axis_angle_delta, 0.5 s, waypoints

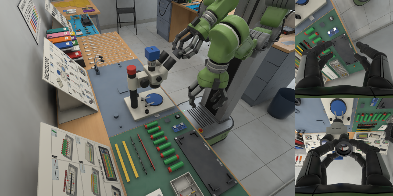R 507 127 297, 71 -1 -71, 2 100 0, 25, tips 19 -20 146, 18 21 145, -18 20 145, -18 -20 146. L 527 344 200, -1 0 -100, -86 50 1, 59, tips 18 38 147, 18 -37 147, -18 -38 147, -18 38 147. Base. Camera 892 616 614, -31 -65 -70, -90 43 0

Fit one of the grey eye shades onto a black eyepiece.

right position: 0.5 0.0 -0.6; rotation: 0.70 0.14 0.70 0.7; gripper: 1.0; thumb: -0.1 2.0 -0.9; index: 0.2 -2.9 -1.4; middle: 0.3 -2.9 -1.3; ring: 0.2 2.9 -1.4
left position: 0.0 0.0 0.0; gripper: 5.9; thumb: 0.0 0.0 0.0; index: 0.0 0.0 0.0; middle: 0.0 0.0 0.0; ring: 0.0 0.0 0.0
base: 0.0 0.0 0.0
